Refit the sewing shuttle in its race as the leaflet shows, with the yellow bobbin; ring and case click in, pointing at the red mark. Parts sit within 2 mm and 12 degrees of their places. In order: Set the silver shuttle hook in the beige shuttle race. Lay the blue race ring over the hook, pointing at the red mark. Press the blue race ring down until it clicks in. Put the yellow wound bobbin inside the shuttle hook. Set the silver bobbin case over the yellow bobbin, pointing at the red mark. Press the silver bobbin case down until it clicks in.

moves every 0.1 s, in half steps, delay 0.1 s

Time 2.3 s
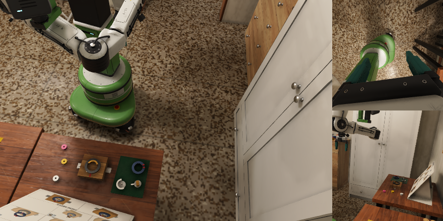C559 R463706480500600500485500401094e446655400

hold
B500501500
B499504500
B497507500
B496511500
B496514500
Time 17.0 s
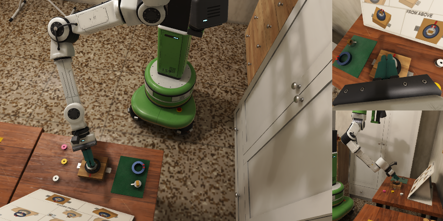C559 R434749332526565428406500465004e407668444

R498506500
hold
R500502504
R502502508
R502502508
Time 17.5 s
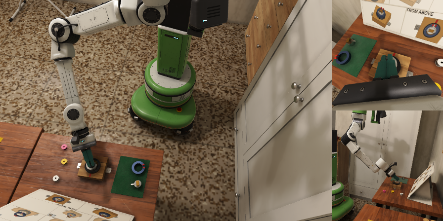C559 R434750332526564428406499465004e407669445

hold
R502502504
R502504504
R500506504
R500506502
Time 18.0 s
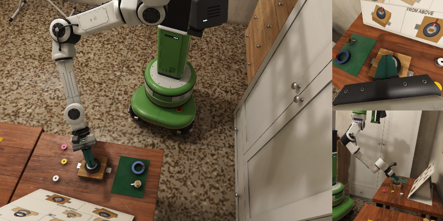C559 R434751332526564428406499465004e408670446

hold
R500502502
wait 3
R500502502
R500504500
R500506500
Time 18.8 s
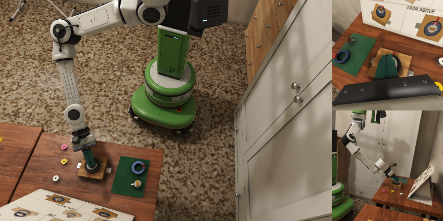C559 R434752332527564428406500465004e408671445

R500504500502500500516
hold
R500500500500500500500
hold
hold
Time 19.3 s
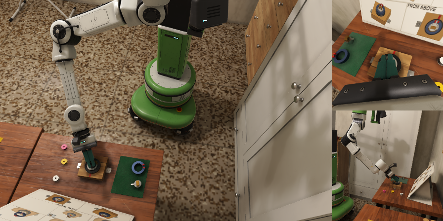C559 R434753332527565429406500465014e408671445

hold
hold
hold
R504490500
R510482500500498500540
R526476503500492500540
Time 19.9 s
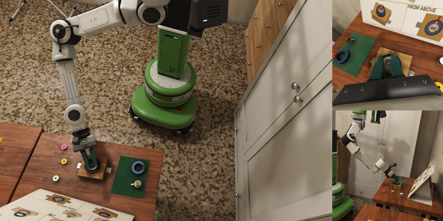C559 R435751332527565429407500464020e407670445

R548478504500486500540
R576486505500478500540
R596494506502472500540
R610502508502468500540
R614506509502468500540
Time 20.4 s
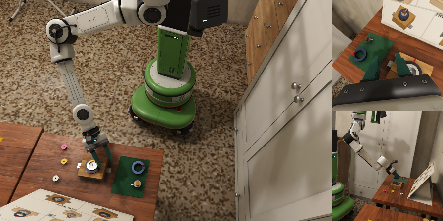C559 R458749334543565438418500443054e407666438

R612510509502468500540
R604512508500470502535
R586516507500476502500
R562518504500482500500
R536516503
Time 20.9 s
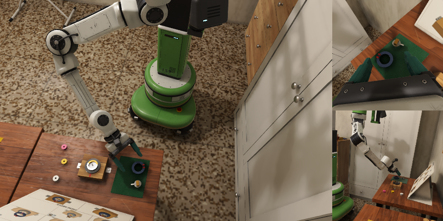C559 R481753336555566449432500427094e410668425

R516512501500496500500
R504508500
hold
hold
R500498500
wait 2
